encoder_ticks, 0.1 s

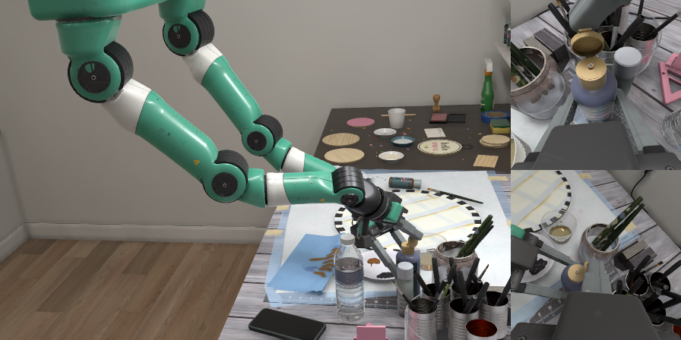R joints -17 36 52 29 -50 -55, 539 57 180, 49 54 -69, 82 -55 15, 0. L joints -2 26 41 54 -34 -72, 517 75 82, 62 -47 -62, -60 -80 0, 53. Torso joints 460. Base. Camera 629 -1167 827, -32 88 -36, 95 30 -9
1858,2455,2645,2382,1481,1427,0,2030,2343,2519,2662,1657,1223,53,460,0,0,2048

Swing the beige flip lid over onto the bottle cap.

1849,2445,2654,2411,1452,1321,0,2031,2343,2519,2662,1657,1224,43,460,0,0,2048
